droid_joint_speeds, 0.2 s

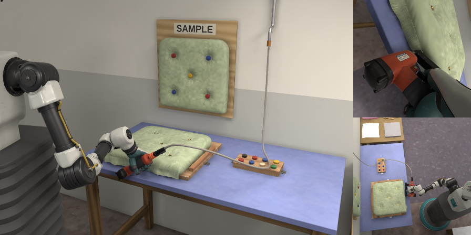R joints -12 21 106 -1 -70 -2, 342 -405 20, -21 -40 -89, 97 1 -24, 28, tips 24 41 89, 10 122 115, 6 47 82, -11 44 77, -26 43 59. Torso joints 451. Base. Camera -935 -853 749, 92 21 -32, 22 -98 -1

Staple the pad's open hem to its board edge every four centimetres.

[-0.34, -0.02, 0.21, -0.10, 0.13, 0.09, 0.86, 0.000, 0.000, 0.000, 0.055, -0.057, 0.048, 0.000, 0.000, 0.000, 0.000, 0.000, 0.000, 0.000, 0.000, 0.000, 0.000, 0.003, -0.001, 0.00]
